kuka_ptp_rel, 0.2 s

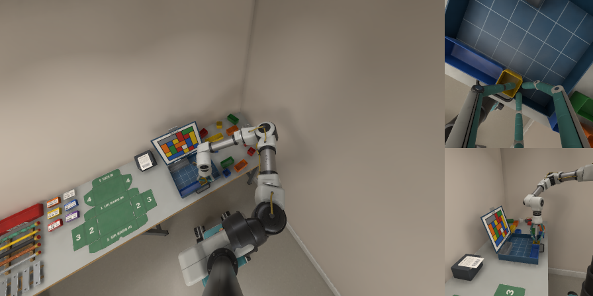R joints 88 38 -114 108 -100 65 -23, 413 -86 897, 1 4 -100, 8 -100 -4, 18, tips 0 -15 200, 13 7 199, -13 8 200. Torso joints 471. Base. Head -25 60. Camera 39 -35 1978, 44 -21 -87, -43 -90 0

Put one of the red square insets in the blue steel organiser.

PTP_REL {A1 3.62, A2 1.39, A3 -0.07, A4 1.74, A5 3.09, A6 1.56, A7 -1.19}
GRIP(20.3)
SET_middle({middle_x -1.2, middle_y 1.1, middle_z 0.1})
SET_torso({t1 -3.6})
